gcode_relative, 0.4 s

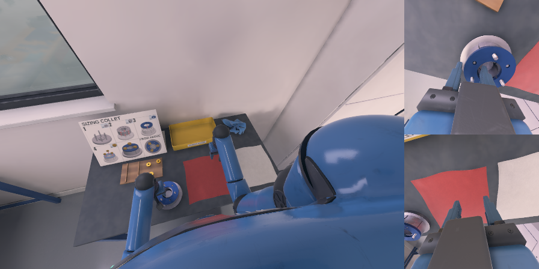R 430 -259 117, 0 1 -100, -15 -99 -1, 54. L 356 109 72, 1 0 -100, 0 -100 0, 44. Base. Camera 97 -28 876, 54 -22 -81, -38 -92 0

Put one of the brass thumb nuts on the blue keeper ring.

T2 G91 G1 X31.8 Y4.2 Z33.3 A0.1 B0.3 C0.5 S43.6
